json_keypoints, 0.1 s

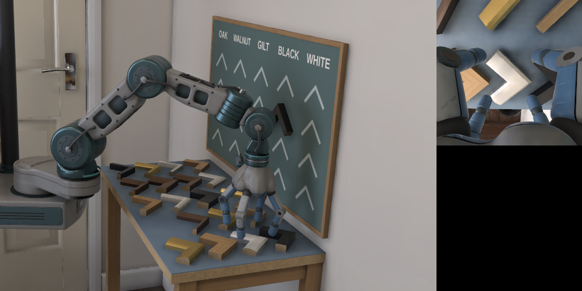R 622 -226 48, -3 2 -100, 89 -46 -3, 99, tips 0 -59 157, 58 0 157, 0 59 158, -58 0 157. Base. Camera 406 -1628 641, 9 96 -27, 100 -7 5
{"arm": {"points": [625.4, -228.3, 167.6, 569.2, -198.7, 49.6, 675.0, -253.9, 45.7], "thumb": [0.0, -59.3, 157.3], "index": [58.4, 0.0, 157.2], "middle": [0.0, 59.1, 157.6], "ring": [-58.4, 0.0, 157.2]}, "base": [0.0, 0.0, 0.000]}

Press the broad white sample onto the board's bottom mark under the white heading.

{"arm": {"points": [625.7, -227.4, 167.6, 569.6, -198.0, 49.6, 675.3, -253.1, 45.8], "thumb": [0.0, -59.1, 157.3], "index": [58.2, 0.0, 156.8], "middle": [0.0, 59.5, 157.6], "ring": [-58.2, 0.0, 156.8]}, "base": [0.1, 0.0, 0.000]}
